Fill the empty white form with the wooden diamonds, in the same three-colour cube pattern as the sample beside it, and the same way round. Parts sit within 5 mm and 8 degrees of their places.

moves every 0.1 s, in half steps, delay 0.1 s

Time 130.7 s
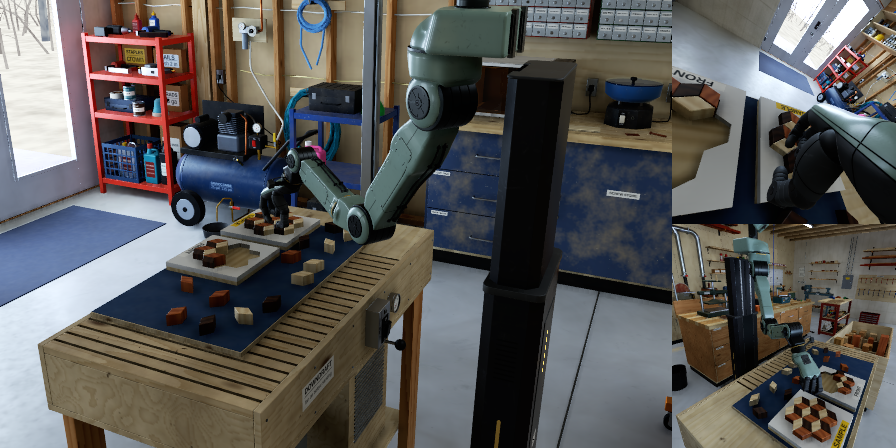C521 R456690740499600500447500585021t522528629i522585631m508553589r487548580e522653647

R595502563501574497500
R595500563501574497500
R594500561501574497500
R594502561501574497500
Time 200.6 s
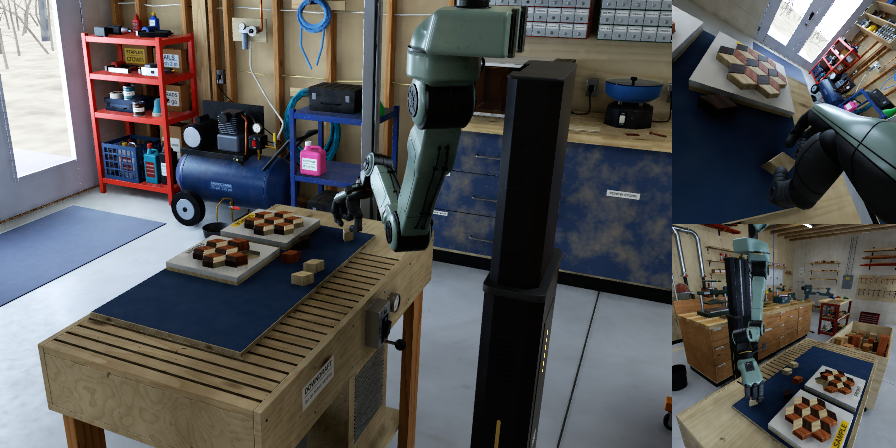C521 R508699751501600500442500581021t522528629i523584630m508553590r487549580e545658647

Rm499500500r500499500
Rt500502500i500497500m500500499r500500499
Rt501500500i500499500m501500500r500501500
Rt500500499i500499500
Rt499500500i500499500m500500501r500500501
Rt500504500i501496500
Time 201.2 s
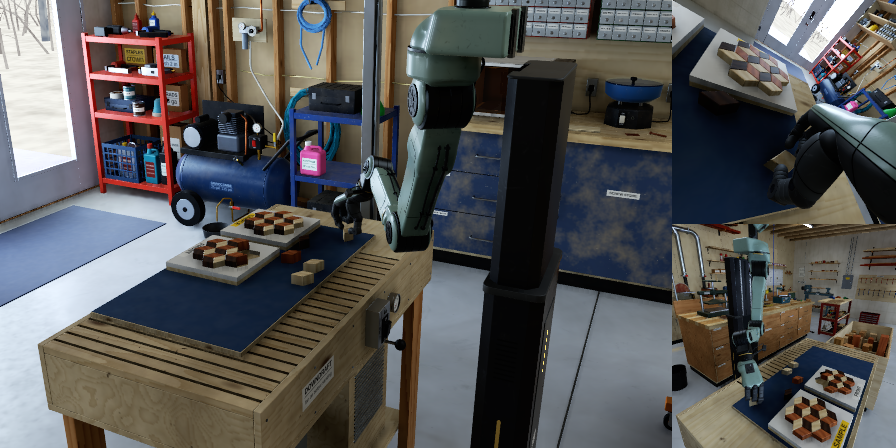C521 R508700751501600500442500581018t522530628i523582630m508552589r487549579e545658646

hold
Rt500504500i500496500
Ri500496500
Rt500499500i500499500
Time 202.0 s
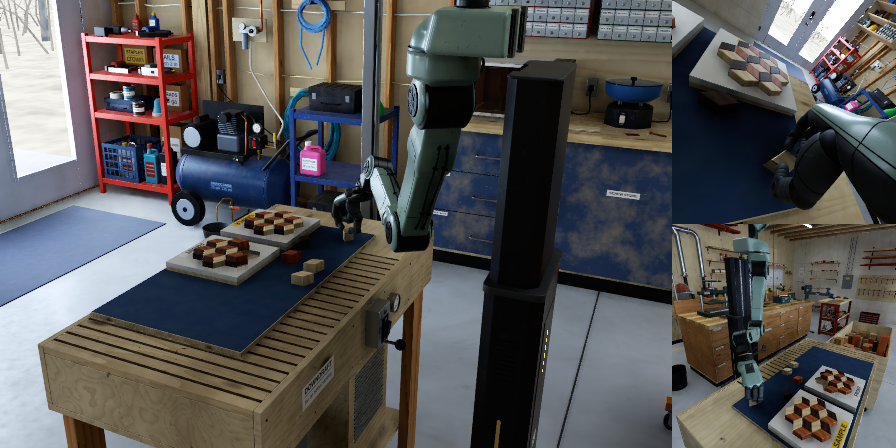C521 R508700751501600500442500581013t522533629i523578630m508553587r487548577e545658646

Rm500500496r500500497
Rm500500496r500500497
Ri501493497m500500496r500501497
hold
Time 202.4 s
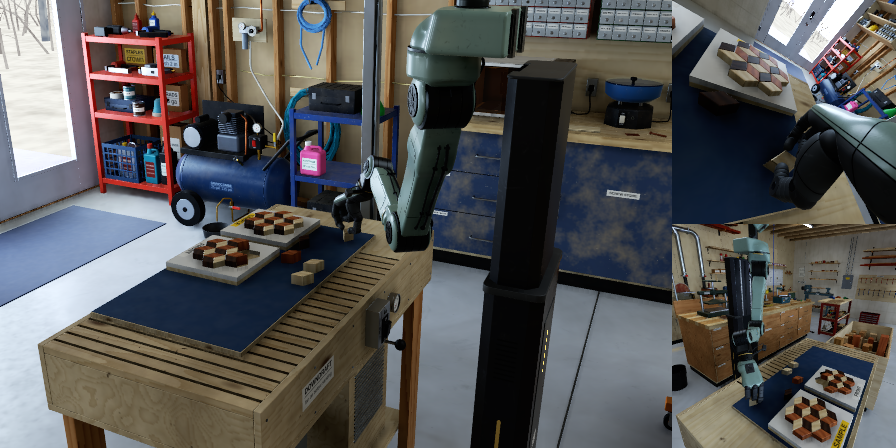C521 R508700751501600500442500581012t522533629i523577631m508553581r487549573e545658646

R500498500m500500496r500501497
R500482500
R497460499m500501497r500501497
R490444495
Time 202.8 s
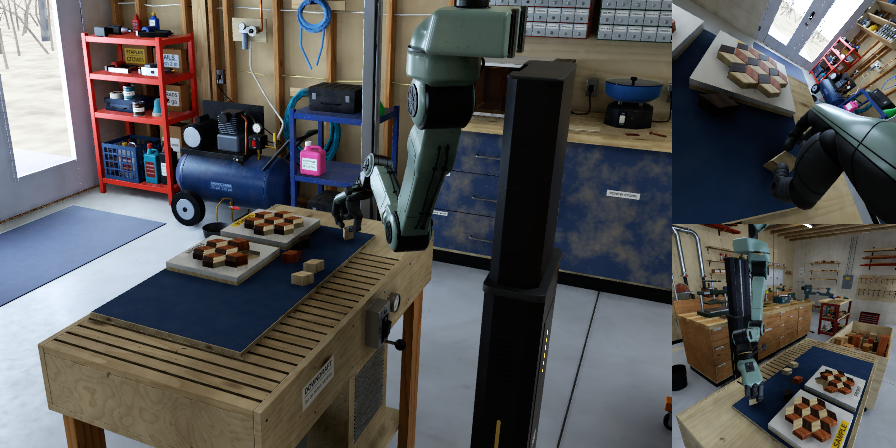C521 R508696751500600500442500581013t522533629i523577631m508553577r487550569e544658647

R475442487
R443460474498500501500t501507497m500501499r500501499
R411482462
R396494452
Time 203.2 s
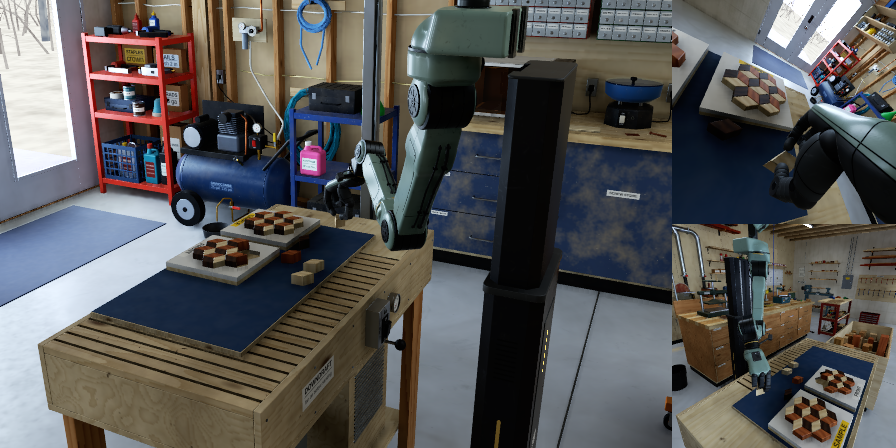C521 R496687746500600500442500581013t522533629i523577631m508554576r487551568e540658646

R389498450
R389500450498500501500
R389500450
R389500450
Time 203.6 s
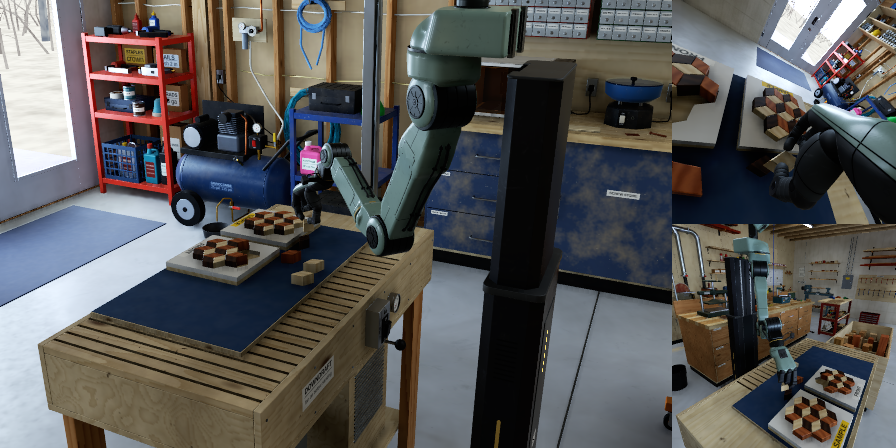C521 R472687734500600499442501582013t522533629i523577631m508554576r487551567e531659641

R389498450498500501500
R389498450
R392500450499500503500
R402502454499502503500
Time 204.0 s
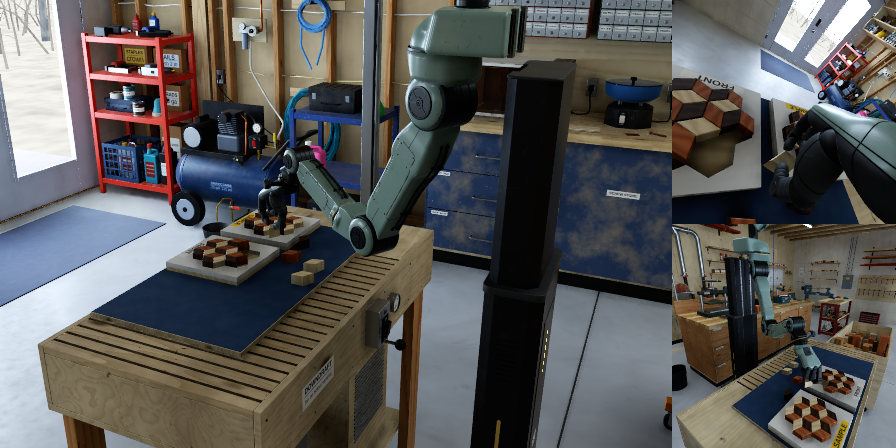C521 R447687723500600498442501582013t522533629i523577631m508554576r487551567e520657639

R416502461
R440504472
R464502485
R486502493
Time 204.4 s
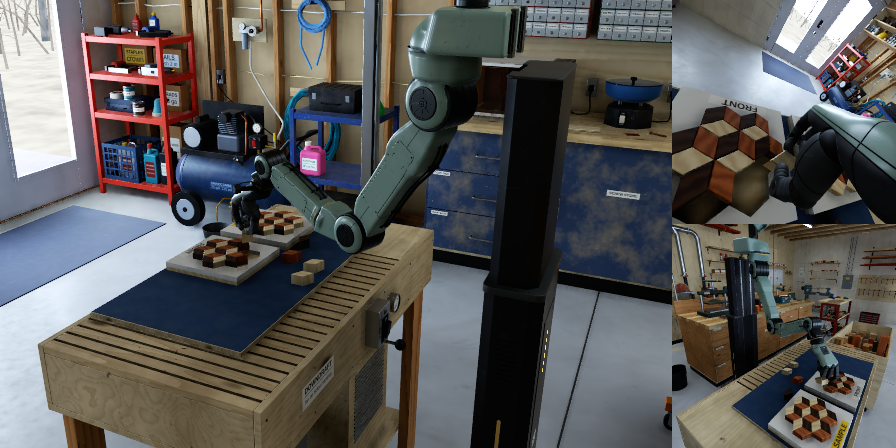C521 R433688716500600498443501582013t522533629i523577631m508554576r487551567e514654637

R496502498
hold
hold
hold
hold
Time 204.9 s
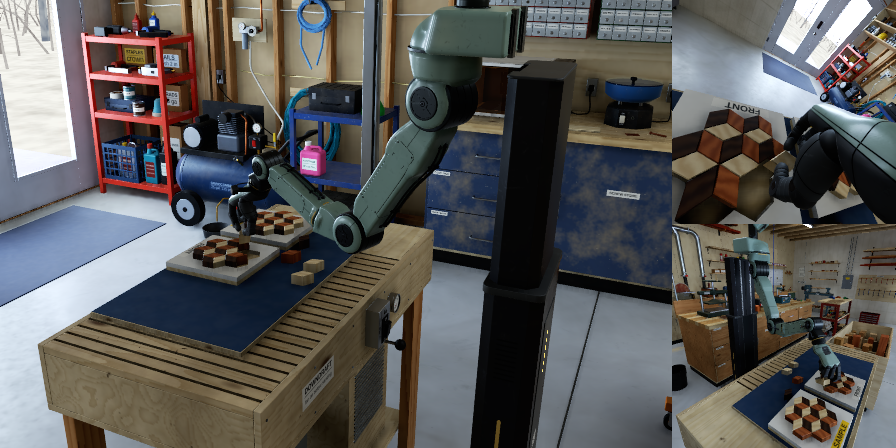C521 R432688716499600498443501582013t522533629i523577631m508554576r487551567e513654637

hold
R499504498502498496500
R499510498506498494500
R496514498
R494516499
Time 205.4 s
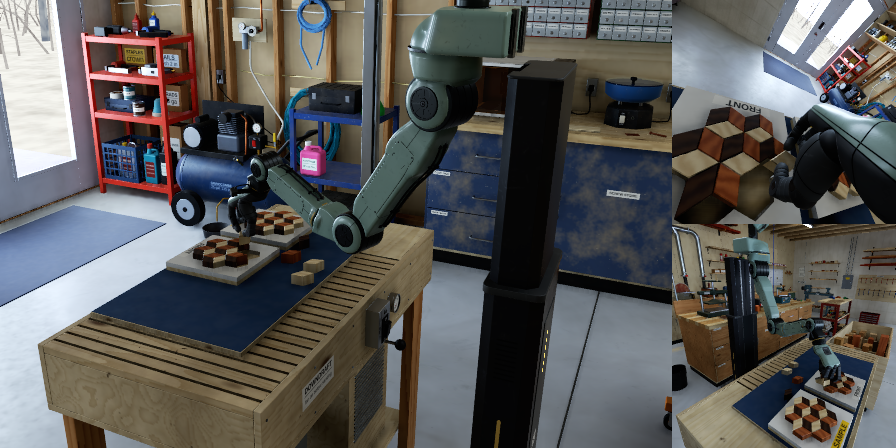C521 R432689716501600500442501582013t522533629i523577631m508554576r487551567e513654637

R494514499
R496512500
R497512499
R497510499
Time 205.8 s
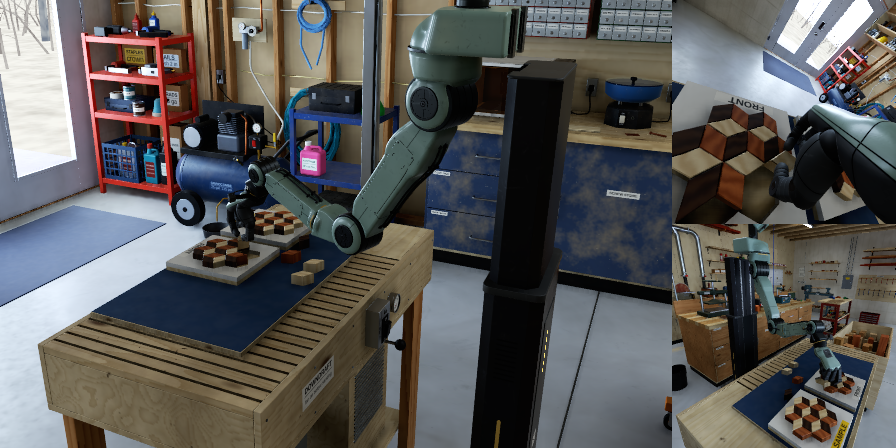C521 R431693715502600500442501582013t522533629i523577631m508554576r487551567e513655636

R500510500
R500508500
R500508500
R500506500
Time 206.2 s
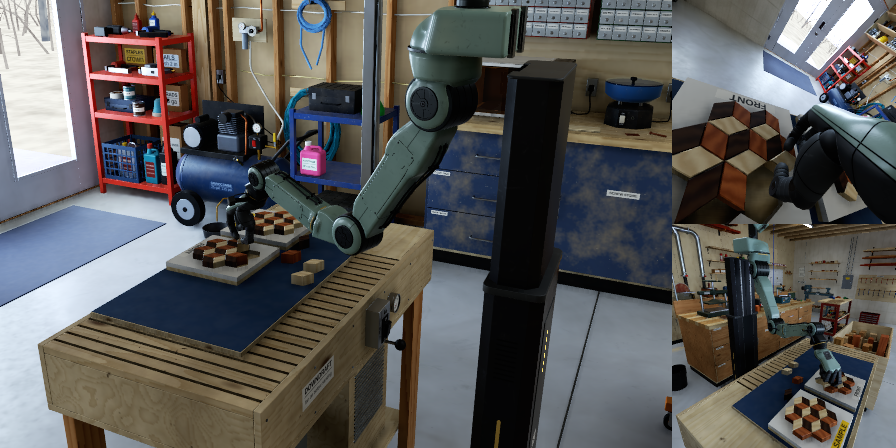C521 R431695715502600500442501582013t522533629i523577631m508554576r487551567e513655636

hold
hold
hold
R500502500t500503499i501496499
Rt500499500i500499500
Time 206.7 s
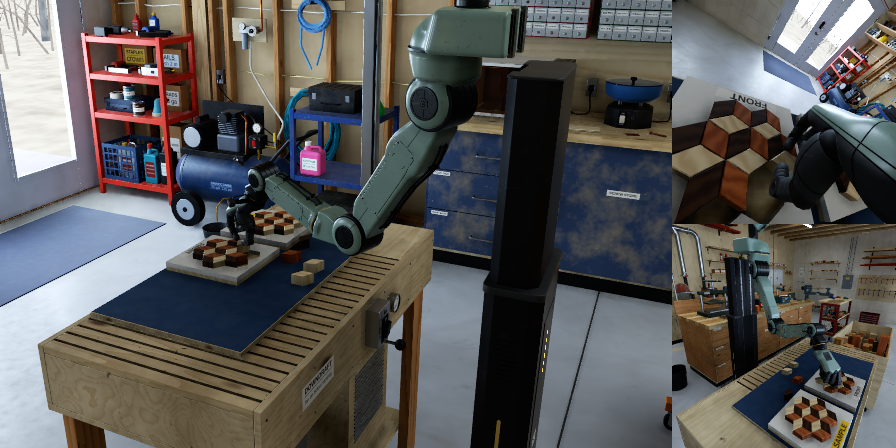C521 R431695715502600500442501582013t522533629i523577631m508554576r487551567e513655636

Ri500501500
R500498500t500499500
R502484499t500499500i500503500m500500501r500500501
R508472502500494500500t500496500i499506500m500499506r500498506
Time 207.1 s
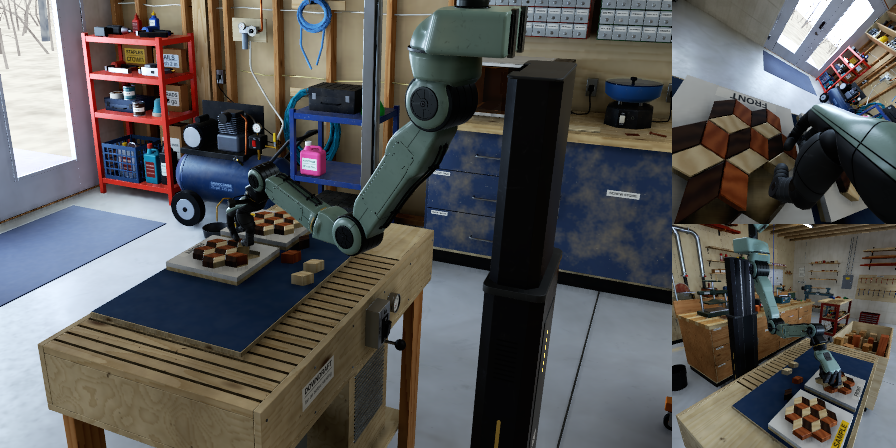C521 R431695715502600500442501582015t522532629i523578631m508554576r487551568e513655636

R530472514500478500500t500495500i499506500m500499507r500499506
R556480524500464500500t500497499m500500507r500499506
R572490530498454501500m500500507r500499506
R578498533498448501500m500499506r500499505
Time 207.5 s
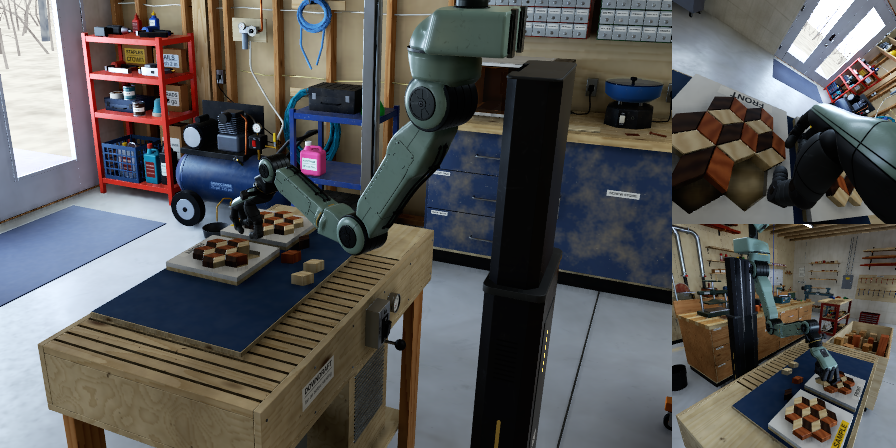C521 R437690718502600501430500572022t522528629i522584631m508553583r487550574e517656638

R581500534498446501500i500500499m500499505r500499504
R581500534497446499500
R582500535497444499500
R585506536498444501500
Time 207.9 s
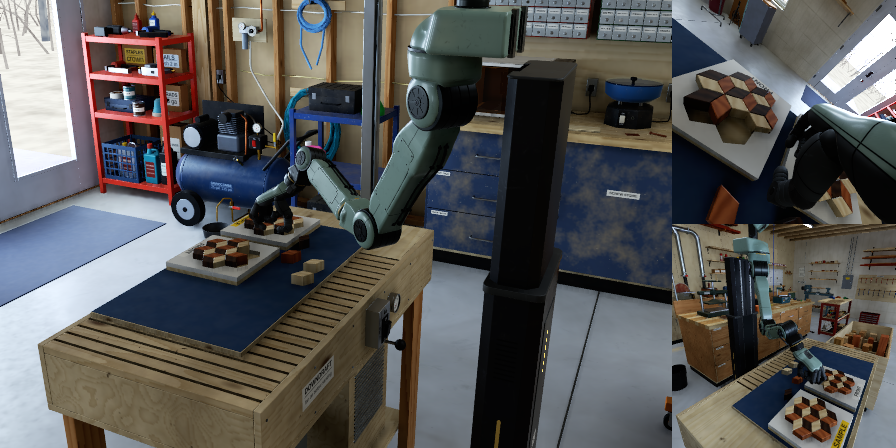C521 R457690727501600501406500533021t522528628i523584630m508553589r487548579e527653649

R585514536498444501500
R570522529497454499500
R545528519499470498500
R523526509499484498500
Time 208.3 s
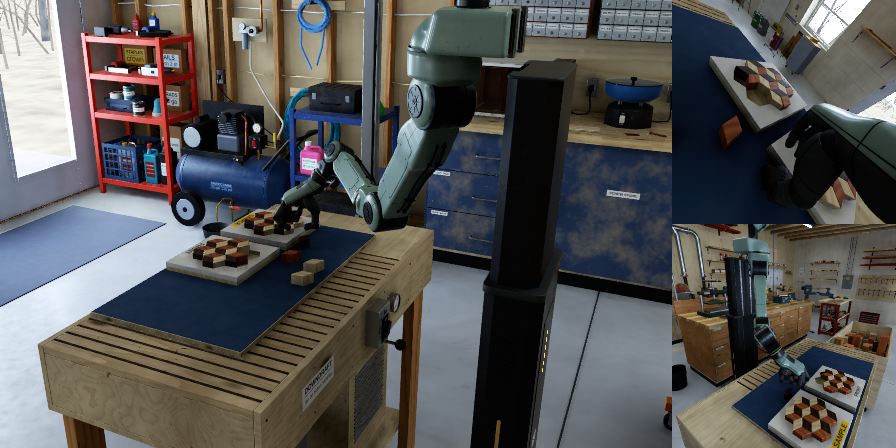C521 R474694734500600500400500495021t522528628i523584630m508553590r487548579e532647660

R507516503
R502508499
R500502500
hold
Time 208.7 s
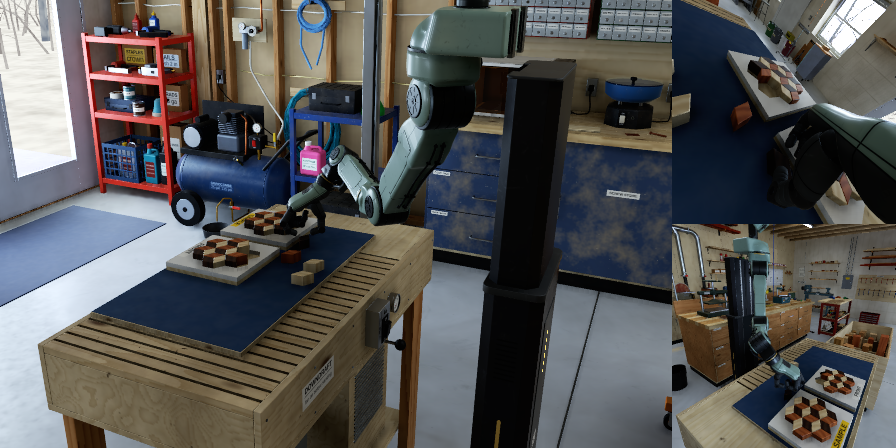C521 R476697734500600500400500491021t522528628i523584630m508553590r487548579e532647661

hold
R500502500
R500512500
R502522499501502502500t500503500i500498500m500500499r500500499
R502518499t500501500i500499500m500500501r500500501
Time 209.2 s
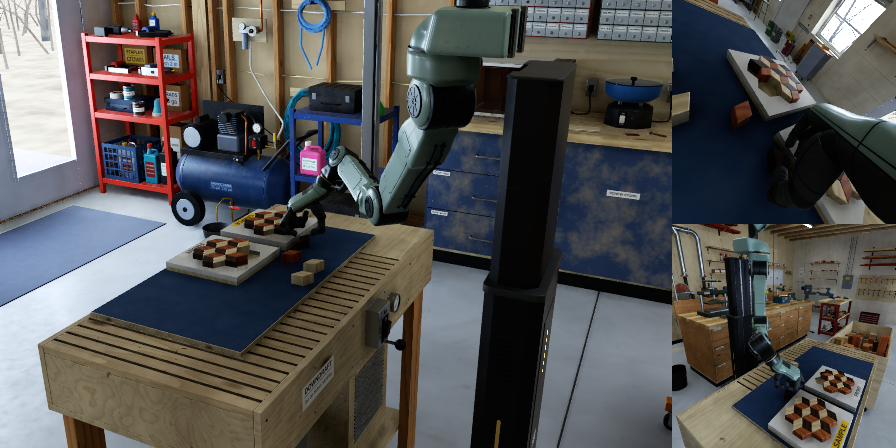C521 R476699735500600500400500491021t522528628i523584630m508553590r487548579e533647661

Rm500499500r500500501
Rt500503499i500497499m500500498r500500499
Rt500500501i500500501m500500499r499500500
Rt500502500i500498500r500500499
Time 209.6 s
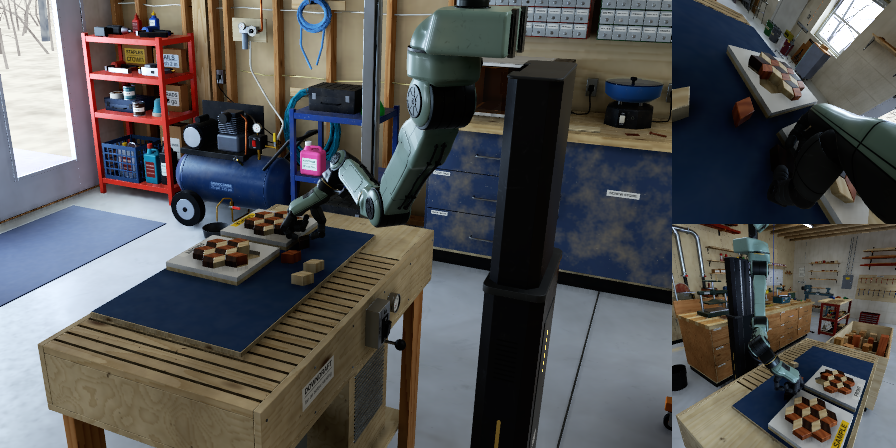C521 R476700735500600500400500492017t522531628i523582630m508552588r487548579e533647661

Ri500498501m500500501r500500501
Rt500504500i501495500m500500501
Rt500504500i501495500
Ri501495500
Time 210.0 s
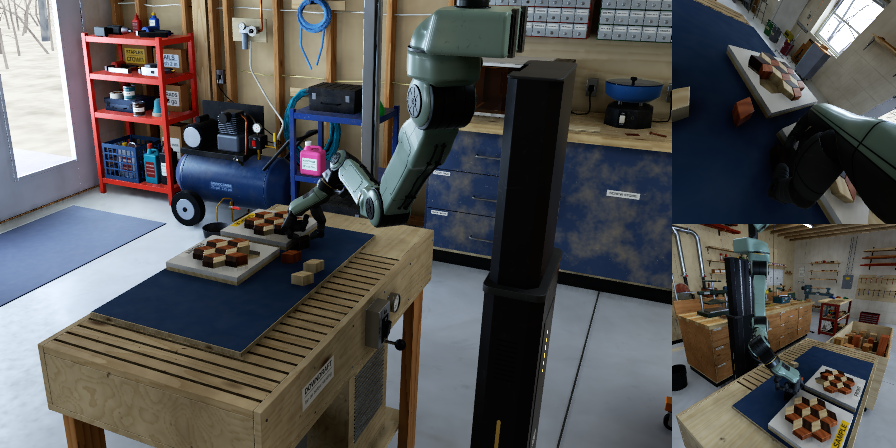C521 R476700735500600500400500492013t522533629i524578631m508552589r487548580e533647661

Rt500498500i500499500
R500500500t500501499i500497498m500500499r500500499
Rt500504498i500495497m500500496r500500496
Rt501506498i501494497
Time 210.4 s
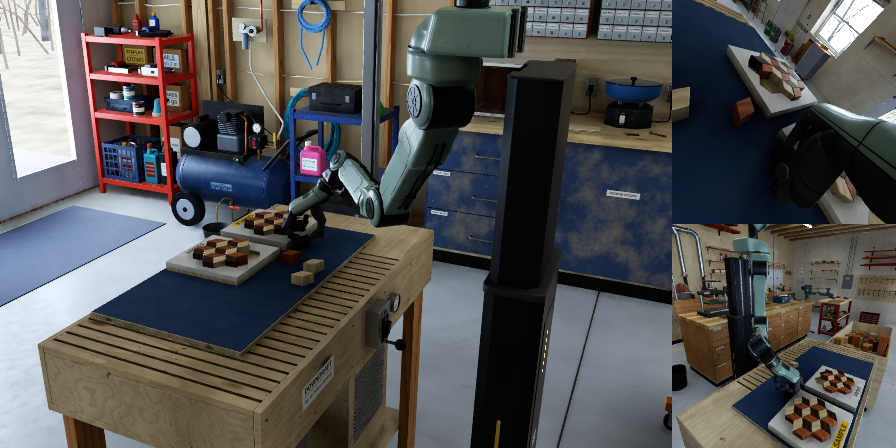C521 R476700735500600500400500492013t522533629i523577630m508552589r487548579e533647661

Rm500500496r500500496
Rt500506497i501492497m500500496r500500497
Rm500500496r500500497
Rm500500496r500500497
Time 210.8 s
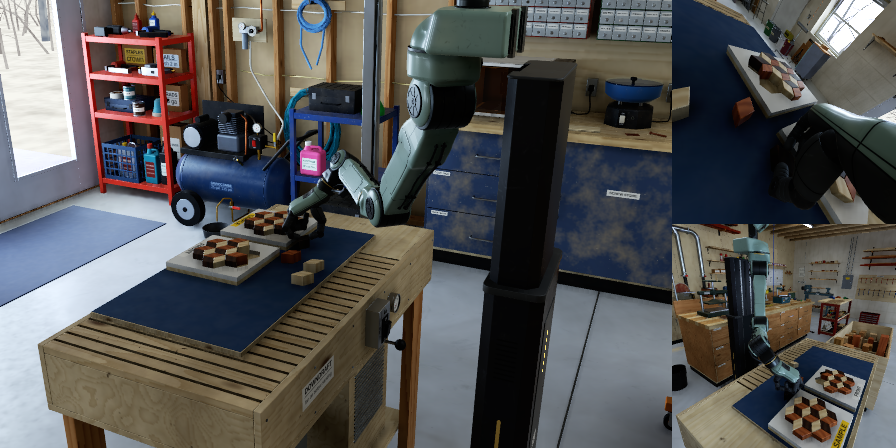C521 R476700735500600500400500492012t523533629i523578631m508552582r487549574e533647661

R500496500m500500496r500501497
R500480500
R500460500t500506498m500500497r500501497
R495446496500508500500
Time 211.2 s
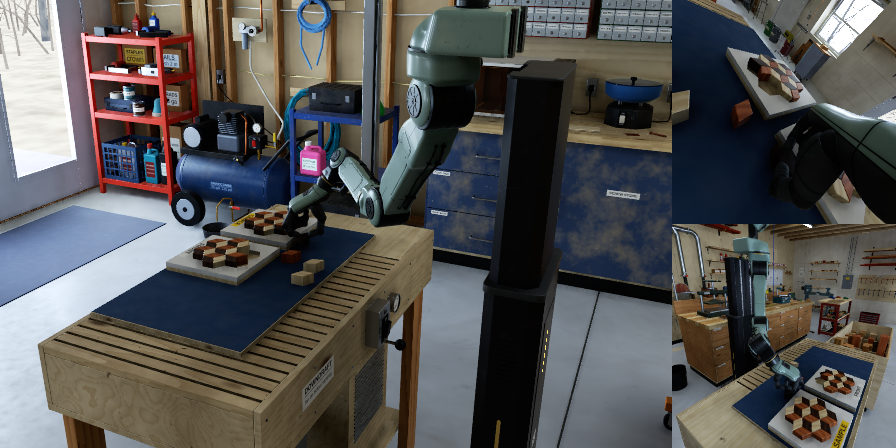C521 R476696735500600501400500492012t523533629i523578631m508552578r487550570e533647661

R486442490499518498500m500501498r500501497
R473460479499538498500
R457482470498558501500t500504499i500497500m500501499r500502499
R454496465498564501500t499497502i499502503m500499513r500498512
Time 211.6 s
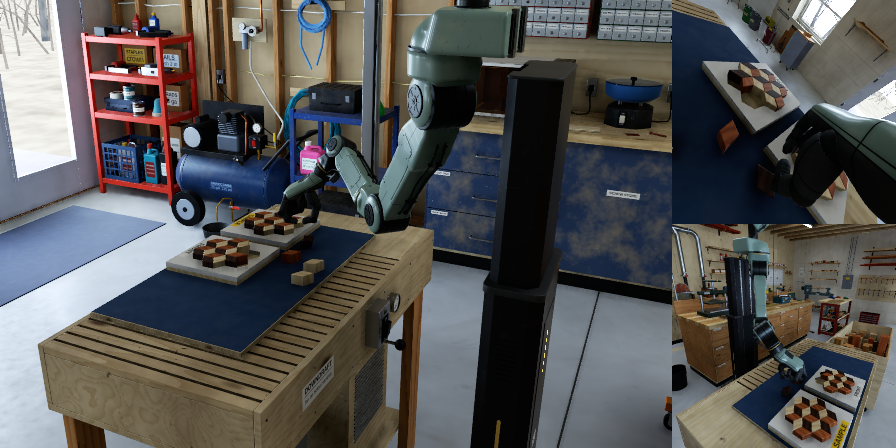C521 R470687731500600500402500520003t523540627i525570628m508553576r486551568e532653653

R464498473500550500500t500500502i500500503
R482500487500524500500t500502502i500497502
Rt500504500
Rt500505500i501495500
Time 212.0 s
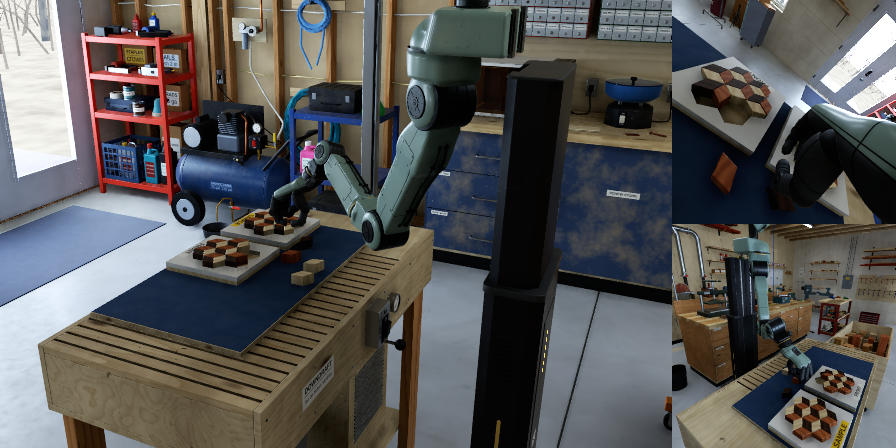C521 R465686727500600499409500542000t523541629i525568631m508552589r487548580e531656646

R500500500500500500500t500505500i501495500
Rt500504500
R502500499500498500500t500498500i499506500
R510502505500492500500t499493500i498511500
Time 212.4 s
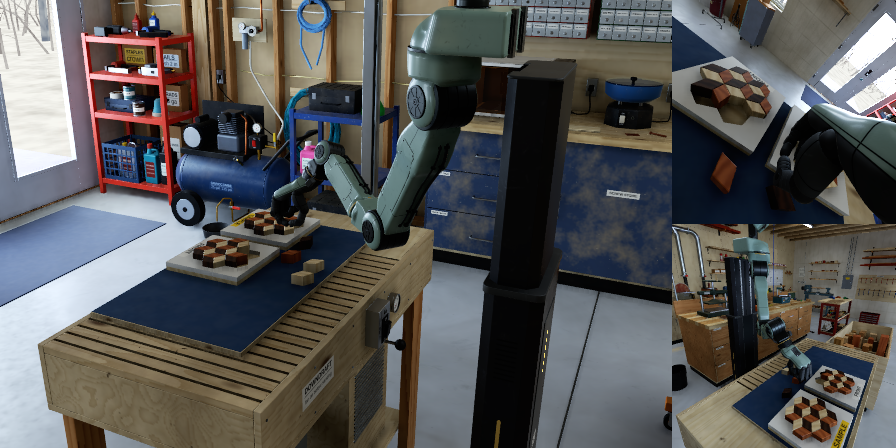C521 R465687727500600499409500542000t522545629i525564631m508552589r487548580e531656646

R524508515500484500500t500490500i498513500
R544522524500472500500t500489502i498511500
R553534530500466500500t500489501i498511499
R542540525500474500500t500492501i499507499
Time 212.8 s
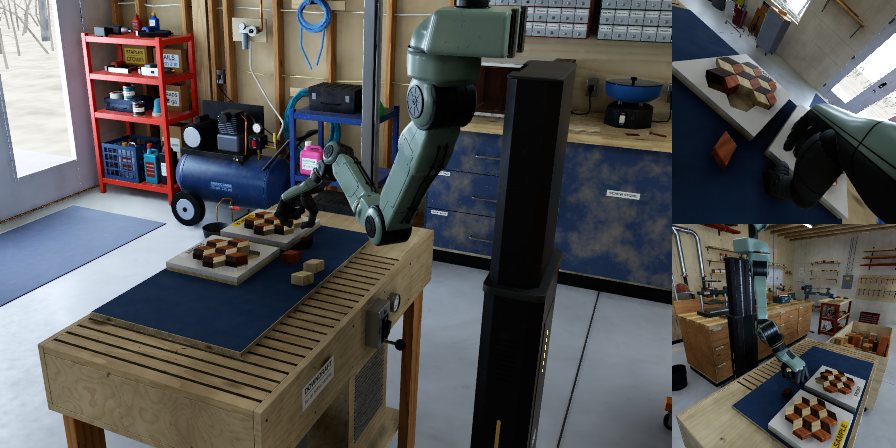C521 R472690731500600500404500527013t522534630i523579631m508552589r487548580e533655649

R526536514500484500500t500496499
R512522504502492499500i500501500
R502510499t500500499
R499504498500500500500
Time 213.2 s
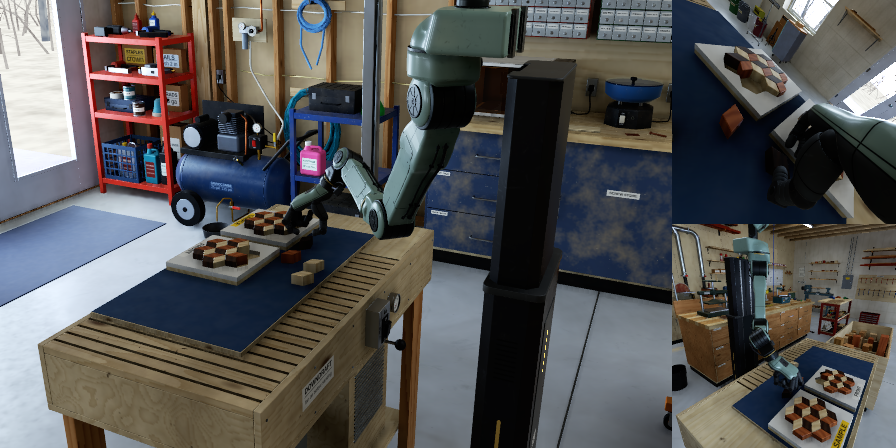C521 R477697734500600500401500516021t522528629i523584630m508552589r487548580e535653653

hold
hold
hold
hold
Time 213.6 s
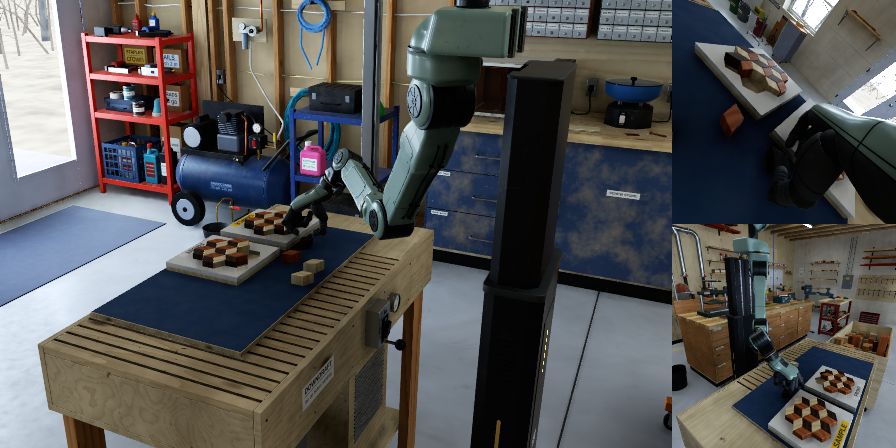C521 R477697734500600500401500516021t522528629i523584630m508552589r487548580e535653654

R498512497t500502499i500498500
R500524496500502500500
R501518497t500504499i500496499m500500497r500500497
Rt500499500i500500501m500500501r500499500
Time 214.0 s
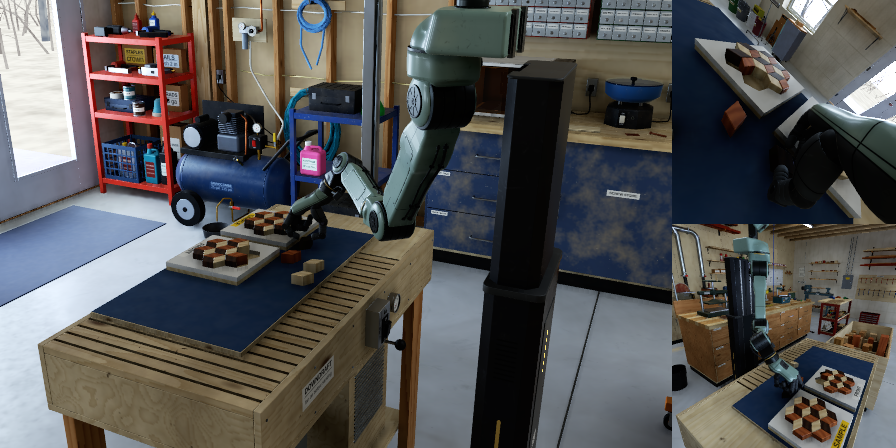C521 R477700733500600500401500517018t522530628i523582630m508552589r487548579e535653652

Rt500502500i500498500m500500499r500500499
Rt500499501i500501501m500500502r500500502
Ri500498500
Rt500503500i500495500r500500501
Rt500505500i501495500
Ri501495500
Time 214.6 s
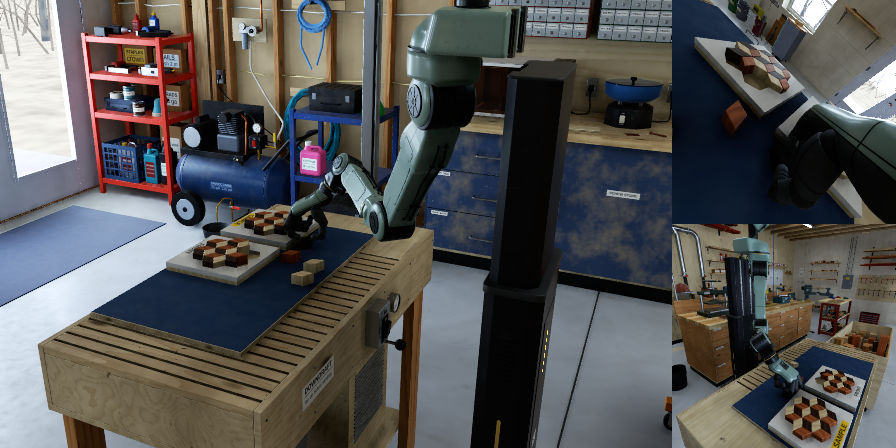C521 R477700733500600500401500517014t522532629i523578631m508552590r487548580e535653652

Rt500501500i500499500
Rt500501499i500497499m500500499r500500499
Rt501503498i501495497m500500496r500500497
Rt501505497i501493496r500500496
Ri501493497m500500496
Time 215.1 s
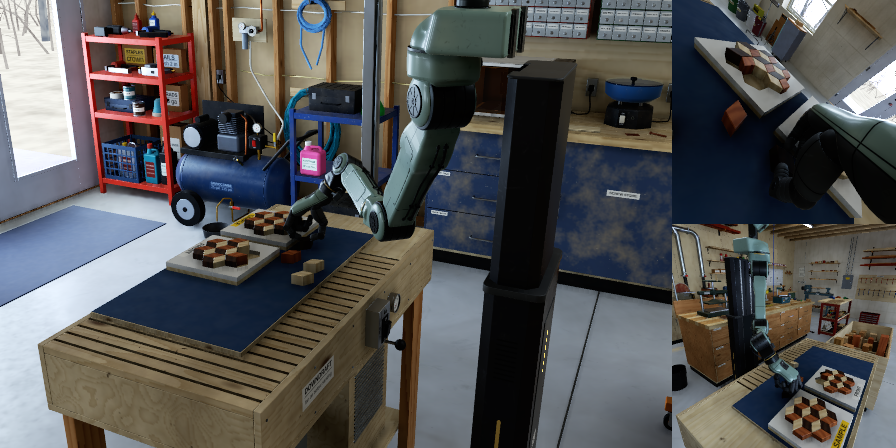C521 R477700733500600500401500517012t522533629i523577631m508552587r487548578e535653652

Rt500507497i501492497m500500496r500500496
Rm500500496
Rm500500496r500500497
Rm500500496r500501497
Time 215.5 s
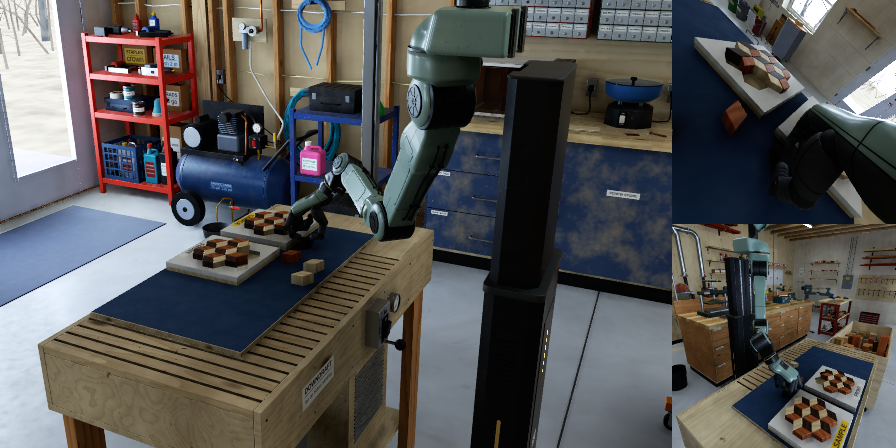C521 R477700733500600500401500517012t523533629i523578631m508552582r487548573e535653652

hold
R499498498m500500496r500501497
R499496498
R500494500m500501498r500501497
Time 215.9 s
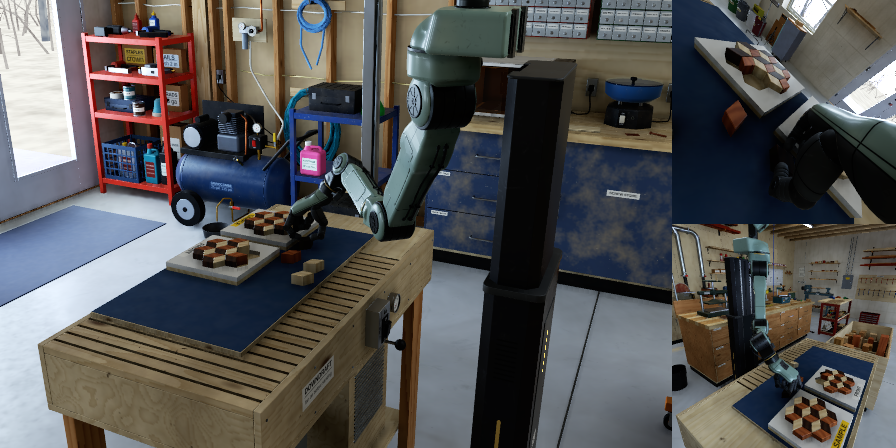C521 R477700733500600500401500517012t523533629i523577631m508552578r486549570e535654652

R500492500
R500480500
R500466500m500501499r500502499
R493454497500508500500
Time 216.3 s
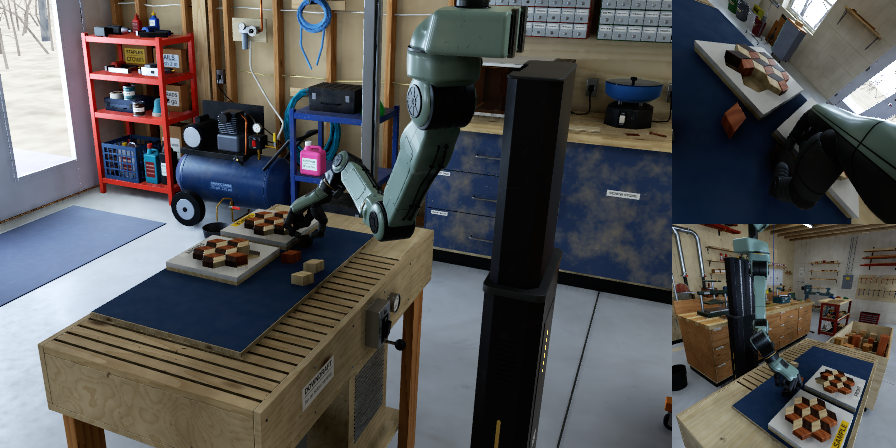C521 R477696733500600500401500517013t523533629i523577631m508553576r486550568e535653653

R486450490500518500500
R469464477500536500500
R455478470500554500500
R449490464498560501500
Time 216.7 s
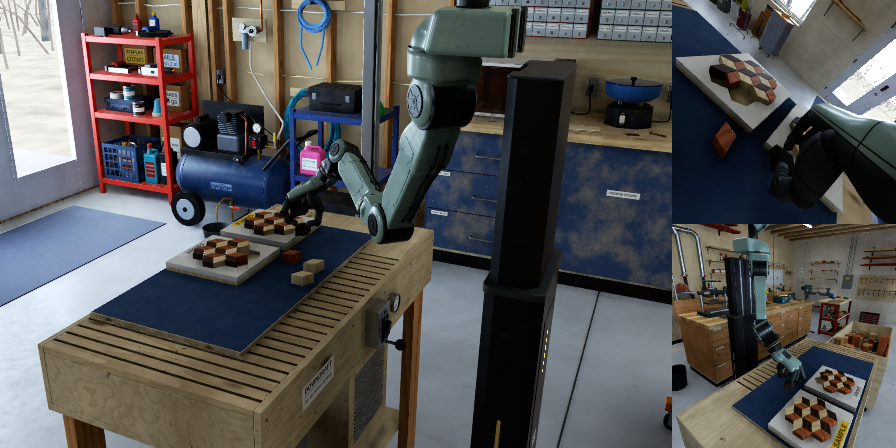C521 R472688730500600500407500537013t523533629i523577631m508554576r486552567e533657646

R450496466498560501500
R451500467500560500500
R451500467500560500500
R452502466500558500500
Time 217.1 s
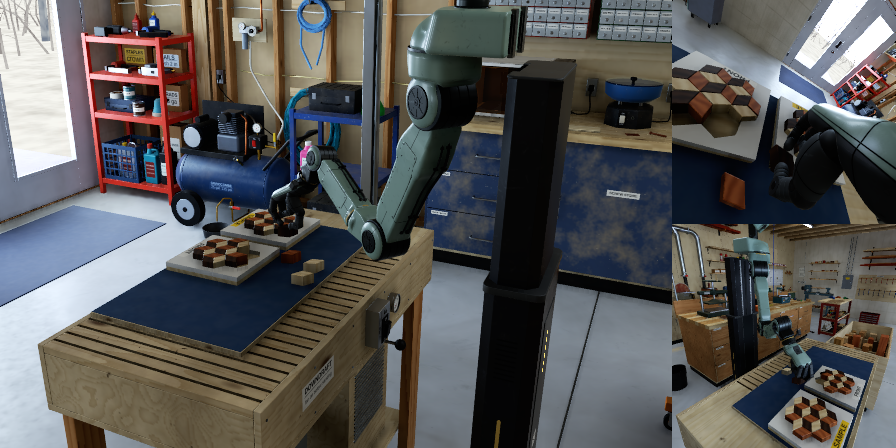C521 R461687722499600499434500575013t523533629i523577631m508554576r486552567e528661635

R451500467500558500500
R451500467500560500500
R451500467500560500500
R450500466498560501500
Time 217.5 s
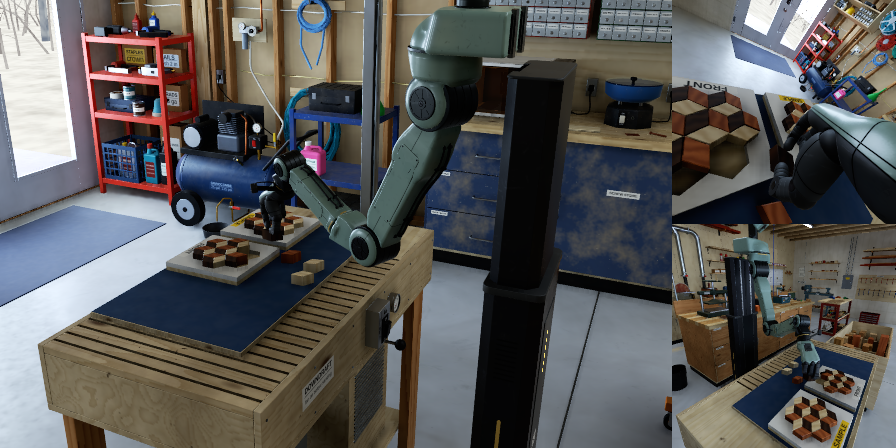C521 R450687715498600499475500597013t523533629i523577631m508554576r486552567e519659630

R447500465498562501500
R448500467500562500500
R451502467499560498500
R459502474497548499500
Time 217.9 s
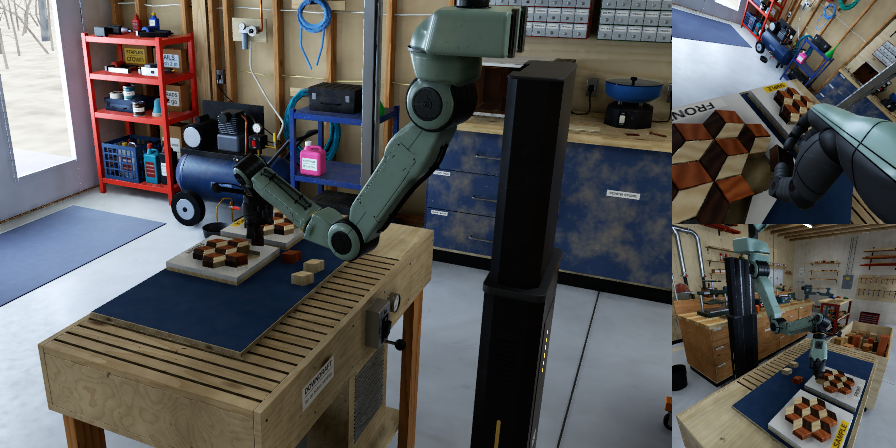C521 R440687708497600500516501599013t523533629i523577631m508554576r486552567e508655630

R472502482498532501500
R487504491500516500500
R498502497500506500500
hold
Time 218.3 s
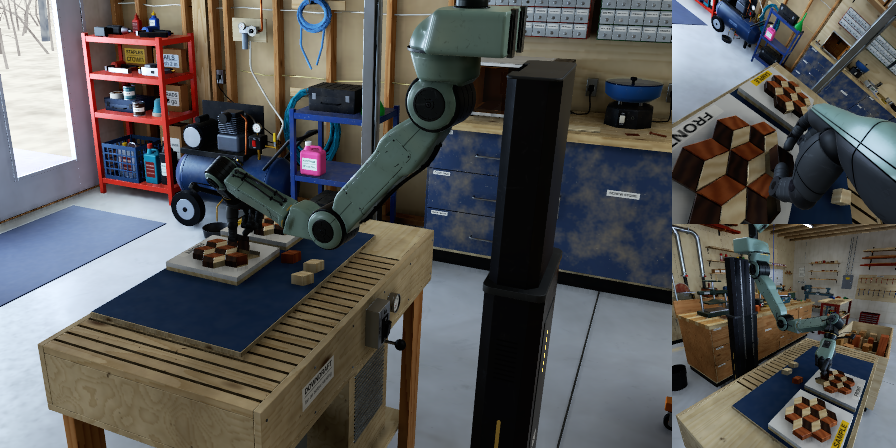C521 R434688704498600500542501591013t523533629i523577631m508554576r486552567e498648631

hold
hold
hold
hold
R500506500498500497500
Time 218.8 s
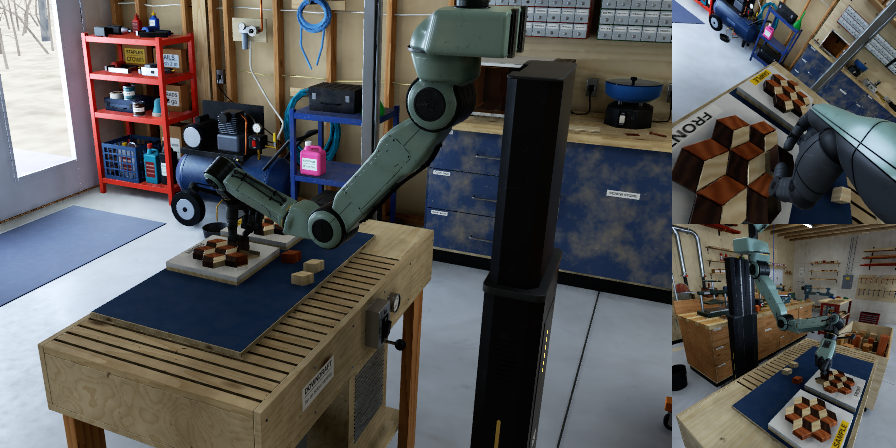C521 R434688704497600500543501591013t523533629i523577631m508554576r486552567e498648631

R499512498498500494500
R496516500
R493516500
R494514499
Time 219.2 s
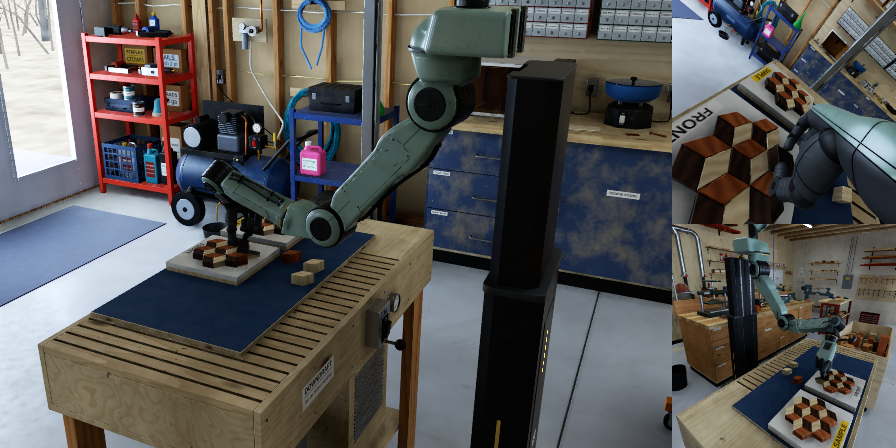C521 R433691703500600499543501590013t523533629i523578631m508554576r486552567e497647632

R496512498
R497512499
R498510501
R500508500
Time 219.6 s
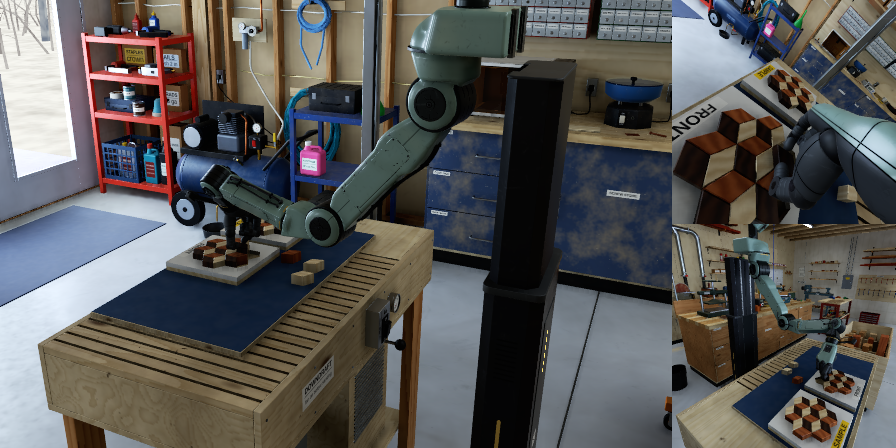C521 R432694703500600499543501590013t522533629i523578631m508554576r486552567e497647631

R500508500
R500508500
R500506500
hold
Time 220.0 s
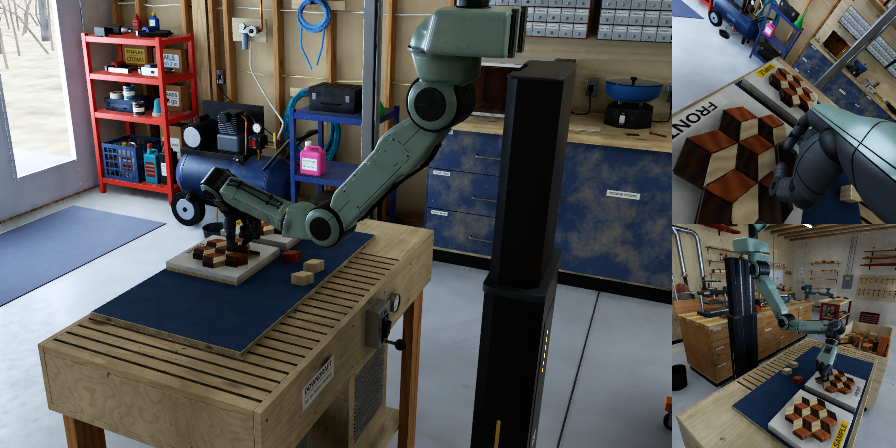C521 R432695703500600499543501590013t522533629i523578631m508554576r486552567e497647631

hold
hold
R500502500t500503499i501496498
Rt500500499i500499500
Rt500499500i500501500
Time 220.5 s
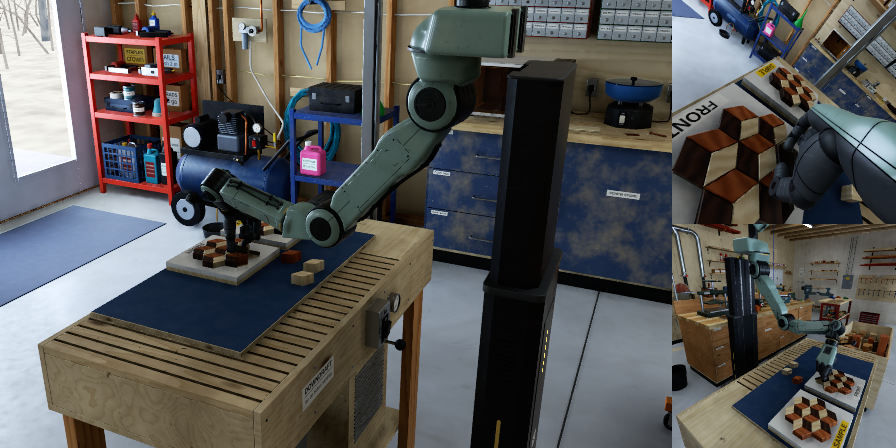C521 R432696703500600499543501591013t522533629i523578631m508554576r486552567e497647631

R500498500
R502484499500498500500t500498500i500502500
R506472494500496500500t500496500i499505500m500499505r500498505
R524476482500484500500t500495500i499506500m500498508r500497508
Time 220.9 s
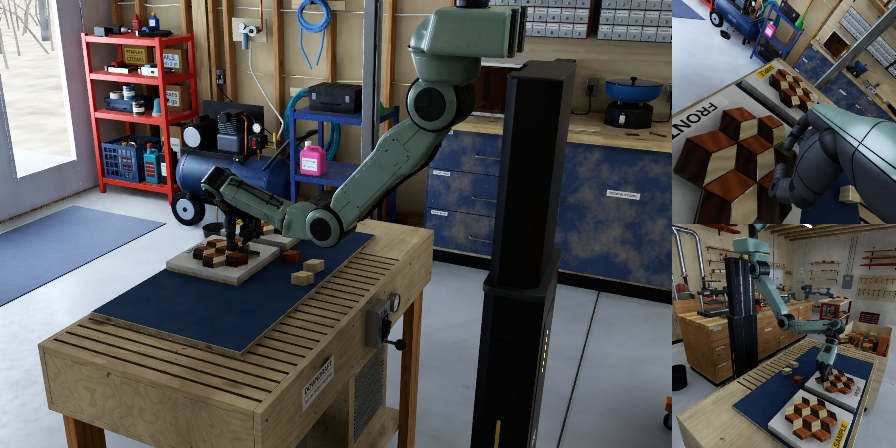C521 R432693703500600499541501591016t522532629i523579631m508554576r486552567e497648631

R540484470500472500500t500497500i499505499m500499510r500497508
R550488463500466500500m500500507r500499506
R557494459500462500500m500500506r500499505
R561500454500458500500
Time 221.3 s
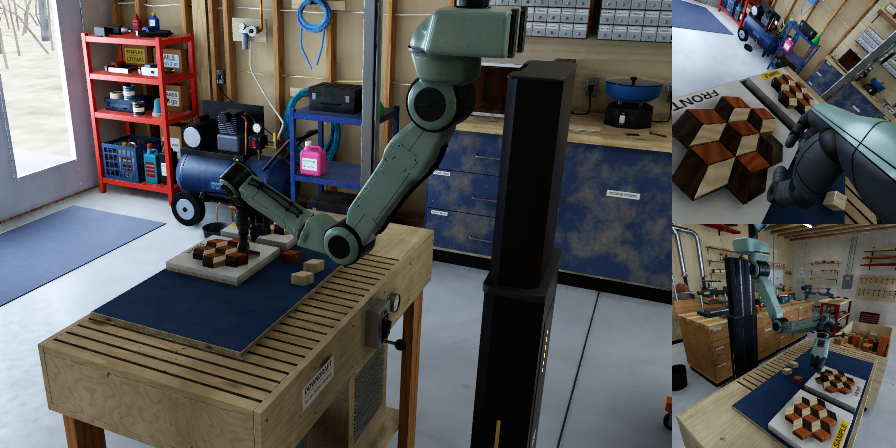C521 R443690695500600500517500599022t522528629i522585630m508552587r487549577e513659623

R562502453500456500500r500500502
R568502450499452498500
R576502444499448498500
R581504441500446500500
